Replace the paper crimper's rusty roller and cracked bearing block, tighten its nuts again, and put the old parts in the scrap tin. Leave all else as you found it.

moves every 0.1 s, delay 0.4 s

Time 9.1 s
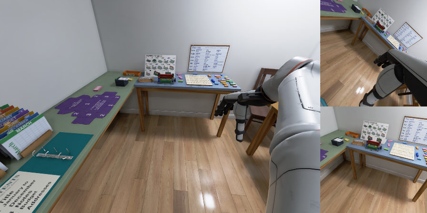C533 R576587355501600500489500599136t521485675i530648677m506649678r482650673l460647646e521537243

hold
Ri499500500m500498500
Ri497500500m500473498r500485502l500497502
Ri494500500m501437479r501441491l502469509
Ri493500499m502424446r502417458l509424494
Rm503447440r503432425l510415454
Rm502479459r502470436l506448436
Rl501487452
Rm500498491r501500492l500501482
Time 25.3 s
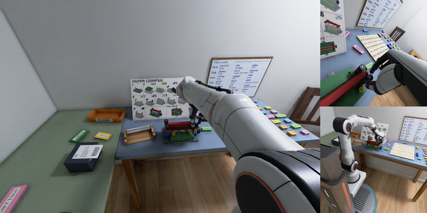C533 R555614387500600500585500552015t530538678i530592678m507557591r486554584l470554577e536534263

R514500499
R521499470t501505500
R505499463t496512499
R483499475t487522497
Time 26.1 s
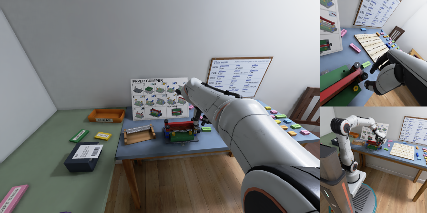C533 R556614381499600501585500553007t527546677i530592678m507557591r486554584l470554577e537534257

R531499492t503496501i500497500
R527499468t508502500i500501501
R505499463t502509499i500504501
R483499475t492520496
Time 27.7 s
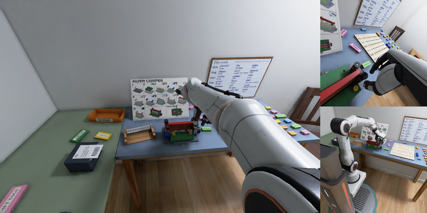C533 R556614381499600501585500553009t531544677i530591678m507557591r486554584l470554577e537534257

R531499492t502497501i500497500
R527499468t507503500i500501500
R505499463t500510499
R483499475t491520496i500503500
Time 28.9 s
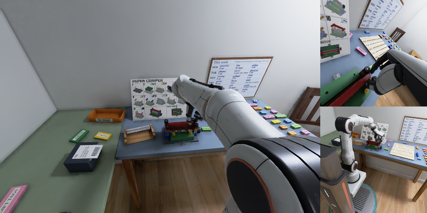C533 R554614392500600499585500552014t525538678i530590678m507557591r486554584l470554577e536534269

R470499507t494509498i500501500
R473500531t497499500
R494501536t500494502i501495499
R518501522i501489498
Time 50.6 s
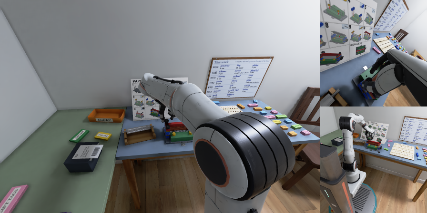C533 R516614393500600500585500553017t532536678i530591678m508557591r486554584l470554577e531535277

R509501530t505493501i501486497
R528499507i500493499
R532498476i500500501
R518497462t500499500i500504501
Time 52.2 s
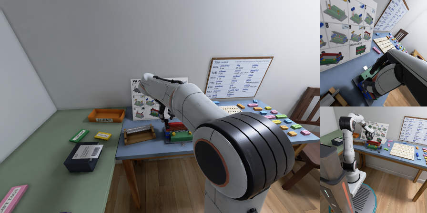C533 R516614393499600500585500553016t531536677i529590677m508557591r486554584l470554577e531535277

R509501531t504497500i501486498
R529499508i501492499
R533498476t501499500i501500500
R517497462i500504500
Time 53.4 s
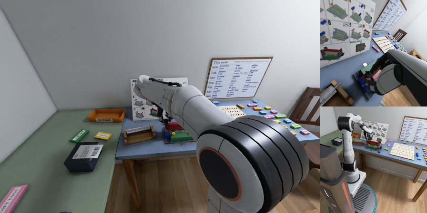C533 R511614394500600500585500553011t526542677i530591678m508557591r486554584l470554577e529536280

hold
R502499513
R504499522
R515500500
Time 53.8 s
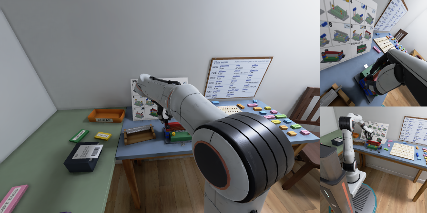C533 R511614395500600500585500553012t528541677i529591678m508557591r486554584l470554577e529536280

R521499470t501503499
R506498462t494507498
R484499475t486518495
R470500506t495506498
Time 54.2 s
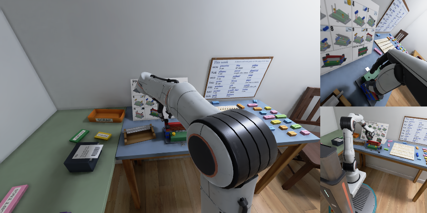C533 R513614399500600499585501553016t534537678i529591678m508557591r486554584l470554577e528536282

R473501531t501498501
R496502535t505494503i502492499
R520501521i502487498
R532498491i500497500
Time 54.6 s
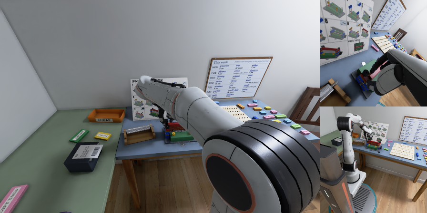C533 R509613392500600501585499552009t524547674i529597679m508557591r486554584l470554577e529535278

R528498466i499502500
R505498463t492502499i499505501
R483499477t485514496i500503500
R470500506t495505498
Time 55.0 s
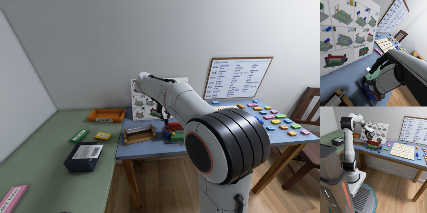C533 R513614399500600499585501553012t535538678i531586677m508557591r486554584l470554577e528536282

R474501531t502500500
R495501536t505496501i500492498
R520501522t504497501i500486497
R532498491i500497500
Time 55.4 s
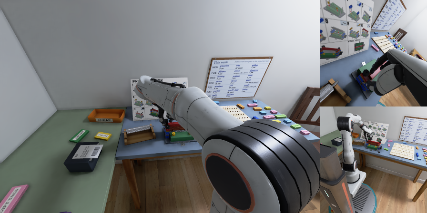C533 R509613391500600501585499552012t523544675i529597679m508557591r486554584l470554577e529535278

R528498466i500502501
R506498463t493503500i500505501
R486499476t489514498
R484500501t497504499i500502500
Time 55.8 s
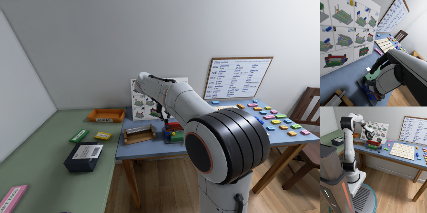C533 R514614397499600500585501553017t536534678i530587677m508557591r486554584l470554577e528536283

R495501520t502500500
R501501518t505497501i500499500
Rt503497501
hold
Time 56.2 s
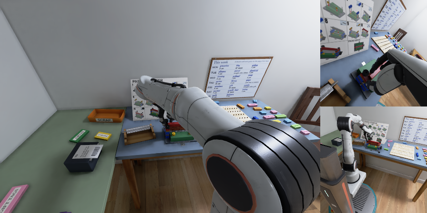C533 R511613391500600501585499553009t524544676i530592678m508557591r486554584l470554577e530535276

hold
hold
hold
R499499503t493497499i493504500m501503513r500503509l500501504
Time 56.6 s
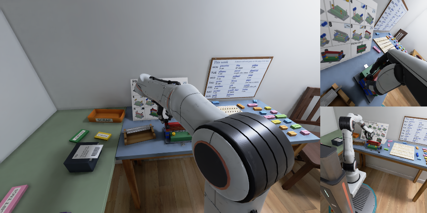C533 R511614395500600500585500553012t528541677i530591678m508557591r486554584l470554577e529536280

R497499505
R497500504l501500503
Ri498501500l501500503
Ri498500500m500501502r499501501
Rm500501502
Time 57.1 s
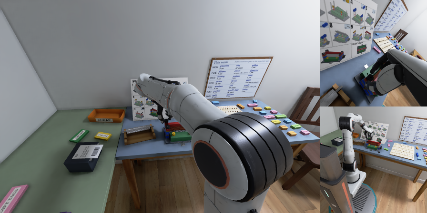C533 R510614397500600500585500553018t522538676i524595678m509560602r486556592l469555581e528536281

Rm500502502l500501502
Rm500501501
Rt500502500i500497500
R501499499t500504500i500495500
Ri500495500
Rt500503500i500495500
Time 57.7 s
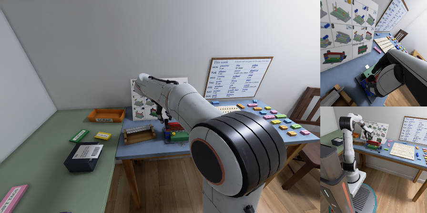C533 R510614397500600500585500553020t522538676i522596678m509562605r486557594l470555585e528536282

R501499499t499503500i500495500
Rt499503500i500495500
Rt499503500i500494500
Rt500501500i500497499
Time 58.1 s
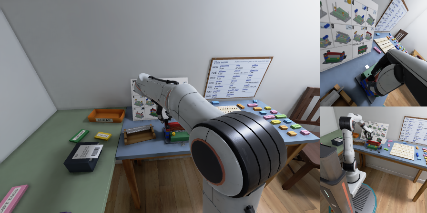C533 R510614397500600500585500553012t522542676i522590678m509562605r486557594l470556585e528536282

Rt501506499i501494498m500500498r500500498l501500498
Rt502511497i502490496m500499495r500500496l501500496
R501499499t501512497i502489497r500500496
Rt501513497i502488497m500500495r500500496l501501496
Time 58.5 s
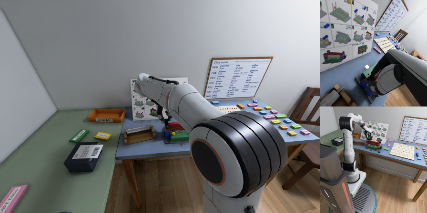C533 R510614397500600500585500553010t521543677i522586679m509562605r486557594l470556585e528536282

Rt500512497m500500495r500500496l501501496
Rr500501496
Rm500500496r500501496l500501497
R501499500500497500500m500500496r500501496l500501497
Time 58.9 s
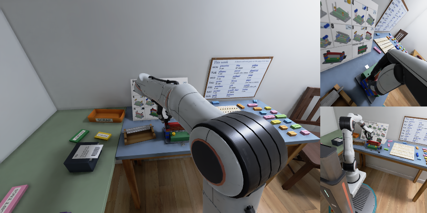C533 R510614397500600500585500553008t522544676i523585678m509561600r486557589l470556580e528536282

R501498500500490500500
R501497499500485500500m500500496r500501496l500501497
R501497499501483500500
R501497499501482501500m500501497r500502498l500501498
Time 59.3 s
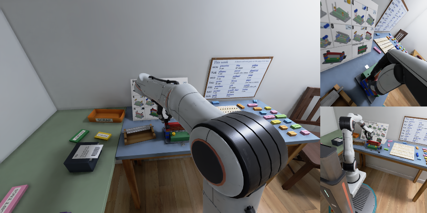C533 R510614397500600500584500554008t522544676i523585678m509562595r486558584l470558576e528536281

R501497499500482501500
R501496500501482500500m500502498r499502499
R500496500501482500500
R501493499501486501500
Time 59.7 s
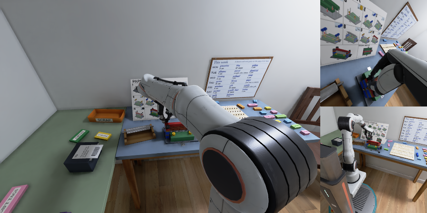C533 R510613397500600500568500574008t522544676i523585678m509562591r486559580l469559573e532535275

R501490499
R502488496500501501500
R504488491500507500500
R506490484500511500500
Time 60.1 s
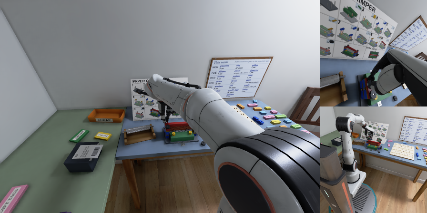C533 R510611397500600500547500588009t522544676i523585678m509564589r486561580l469559572e534534269

R508494477500515500500
R510498474500517500500
R511500473499517499500
R510500473499517499500
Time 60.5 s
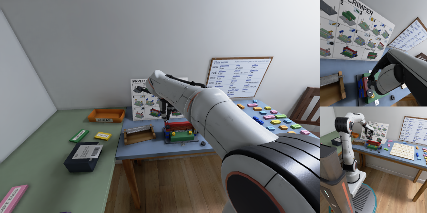C533 R512607393500600500554500584009t522544676i523585678m509564589r486561580l469559572e535534266

R510500472499518500500
R510500473498517500500
R510502473498517499500
R509508476498518499500
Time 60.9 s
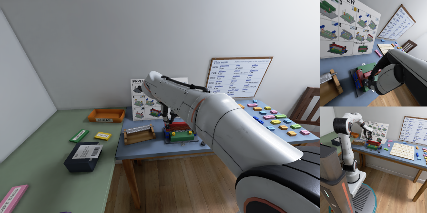C533 R516606382500600501574499567009t522544676i523585678m509564589r486561580l469559572e538534261

R507517481498518500500
R505524488498518500500
R503527495499518499500
R501529499499517499500
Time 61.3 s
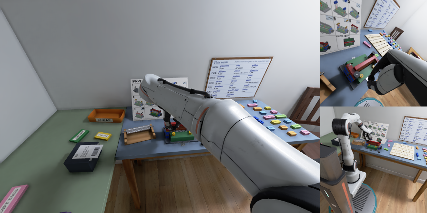C533 R520607370499600501589500546009t522544676i523585678m509564589r486561580l469559572e539534258

R500530499499516500500
R501530499499512500500
R501530500
R501526500
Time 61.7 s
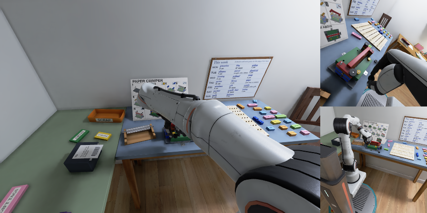C533 R521619367500600501598500521009t522544676i523585678m509564589r486561580l469559572e536534265

R501520499500500500500
R500513499
R500507500
R501503500
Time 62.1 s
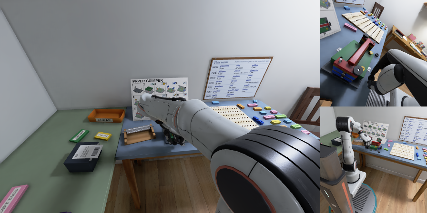C533 R521632367500600500599500510009t522544676i523585678m509564589r486561580l469559572e532534271

hold
hold
R500499499t501509497i501491497
Rt500503499i500497499
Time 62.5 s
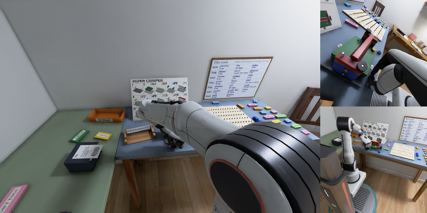C533 R521636367500600500600500510009t522544676i523585678m509564589r486561580l469559572e532534273

R501498500t500499500i500501500
R501498500t500499500i500501500
R501497500t500498500i500501500
R500495499t500498500i500502500
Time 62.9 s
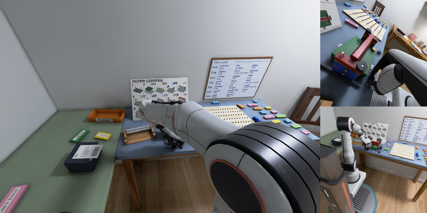C533 R521636367500600500600500510009t522544676i522586678m509564589r486561580l469559572e532534273

R500493499t500494500i499507500m500499502r500499502l500499502
R501490499t500494500i499509500m500500503r500498506l500499504
R501483500500501500500t500497500m500498510r500498505l501498504
R500476500500503500500m500499506r500498509l501498507
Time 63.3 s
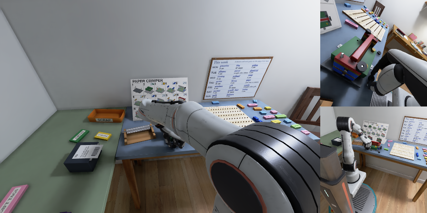C533 R521635367500600500600500510013t522542676i523588678m509564589r486561580l469559572e532534272

R500467500500507500500i500500499m499499510l501498506
R500460501500511500500m499500507r500499506l500500504
R497455504499515500500i500499500m500500507r500500503l501500502
R493455510499517500500r500500502l501500502
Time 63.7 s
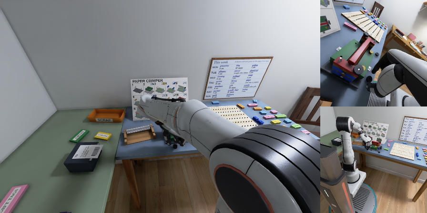C533 R521626367500600500600500506021t522537676i522597678m509562597r486557589l469556580e533534271

R483470523499517500500
R476491533499516500500l500500502
R479510531499513500500
R487520520500510500500
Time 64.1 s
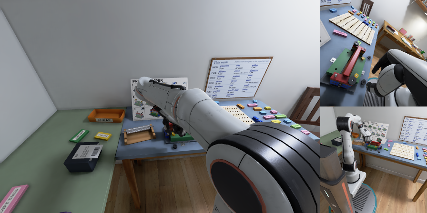C533 R520608369500600501599500487021t522537676i522597678m509561604r486557593l470556583e531535275

R494521509
R499516502
R501509499501500501500
hold
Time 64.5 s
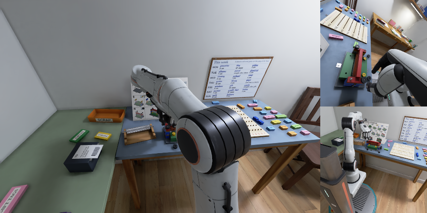C533 R511610381501600500594499467021t522537676i522596678m509562605r486557593l469556585e522541294

hold
hold
Rt507503501i506496500m498496491r500497492l501498493
Ri506495500m498498489
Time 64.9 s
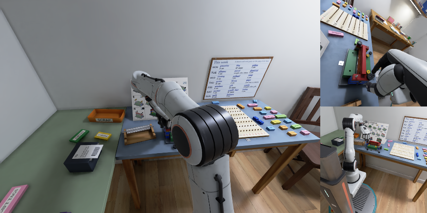C533 R511615381500600500594500466021t522537676i522596678m509562605r486557593l469556585e521541295

Ri506496500m499498490r500497492l501498494
Rm500498494r500499496
hold
Rm500499498
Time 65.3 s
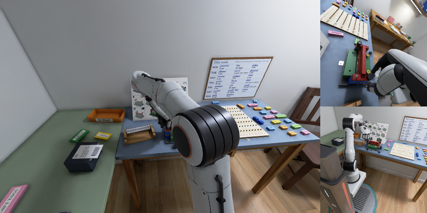C533 R511615381500600500594500466016t527539677i527593678m508559597r486554587l470554579e522541295

hold
hold
hold
R514499508
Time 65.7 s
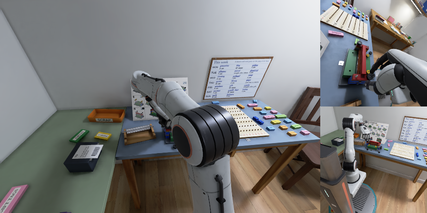C533 R511615381500600500594500466013t528540677i530591678m508557591r486553584l470553577e522541295

R523498512
R511499489
R490499465500500500500t500502499
R474499474t493508498
R471499498t484519495
R488500527t494507498
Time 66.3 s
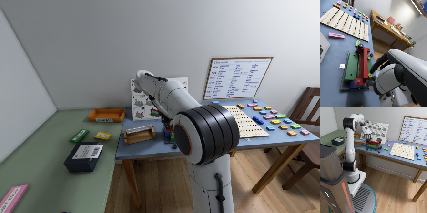C533 R516615382499600500594501466017t534536678i530591678m508557591r486553584l470553577e523540293

R509500540t501498501
R527500527t506494502i502492498
R530501499t505495502i502486496
R515497472i502490497
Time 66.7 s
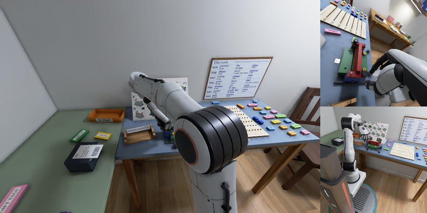C533 R507614379500600501594500466007t523546675i529592679m508557591r486553584l470553577e520542296

R492497459i501495499
R475499474t497511498i499504501
R471500500t491521495i499507502
R487500528t497507498
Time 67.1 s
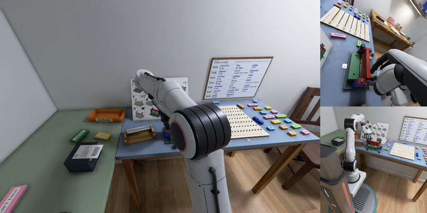C533 R516615384499600499594500466015t528535678i531586676m508557591r486553584l470553577e523540294

R510500540t500497501i500503501
R528500526t502492502i501493499
R530501498t502494501i500487497
R515497473i500490498
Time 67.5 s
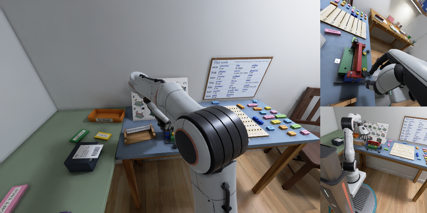C533 R506614379500600500594500466005t527548675i530591678m508557591r486553584l470553577e520542296

R492498459i500496499
R474499472t494505500i500504501
R471499499t486517498i500507502
R486500528t495507499
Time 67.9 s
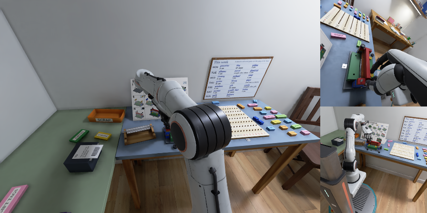C533 R516615384500600499594500465012t529539677i530587677m508557591r486553584l470553577e523541294

R509501540t501500500
R528501527t505496500i501493498
R530501499t504496501i501487496
R515497472i502490496
